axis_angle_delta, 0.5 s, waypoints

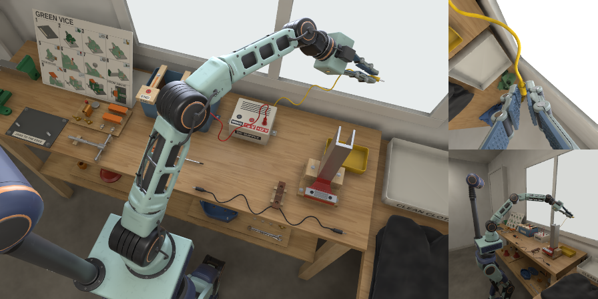R 649 -466 355, 27 -78 -56, 86 -5 50, 12. Base. Camera -104 -283 1091, 46 16 -87, 31 -95 -1

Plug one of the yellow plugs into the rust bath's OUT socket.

position: -3.8 3.4 9.0; rotation: -0.19 -0.68 -0.71 22.6; gripper: 0.0
base: -0.1 0.0 0.1
